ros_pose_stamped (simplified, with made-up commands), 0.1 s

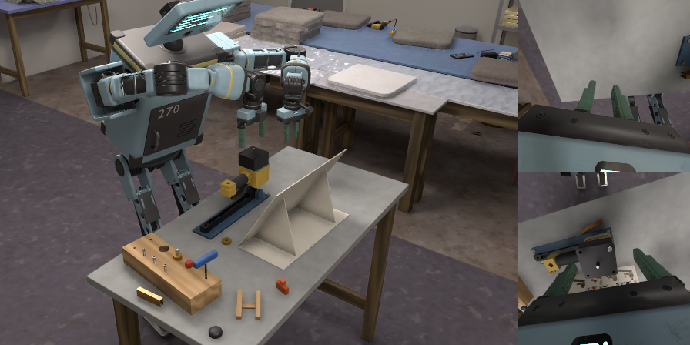R 402 87 229, 0 1 -100, -16 99 1, 102. L 361 338 146, 1 0 -100, -16 -99 0, 29. Base. Camera 1638 -1111 1042, -62 62 -48, 70 71 2
right_pose: {position: {x: 0.4023, y: 0.0873, z: 0.2291}, orientation: {x: -0.079, y: 0.997, z: 0.003, w: 0.002}}
right_gripper: {position: 0.1017}
left_pose: {position: {x: 0.3608, y: 0.3385, z: 0.1456}, orientation: {x: -0.997, y: 0.081, z: -0.003, w: 0.001}}
left_gripper: {position: 0.0292}
base: {forward: 0.0000, left: 0.0000, turn_left: 0.000}

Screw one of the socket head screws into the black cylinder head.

right_pose: {position: {x: 0.4048, y: 0.0836, z: 0.2292}, orientation: {x: -0.161, y: 0.987, z: 0.003, w: 0.002}}
left_pose: {position: {x: 0.3608, y: 0.3383, z: 0.1458}, orientation: {x: -0.997, y: 0.081, z: -0.003, w: 0.001}}
base: {forward: 0.0000, left: 0.0001, turn_left: 0.000}
